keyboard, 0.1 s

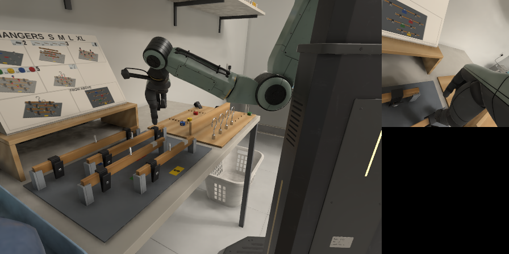R -132 247 748, 1 100 0, -19 0 98, 19, tips 20 29 149, 20 83 150, 8 52 89, -13 49 79. Base. Camera 346, 1 36 93, 100 -2 0

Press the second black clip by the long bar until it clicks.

> f7
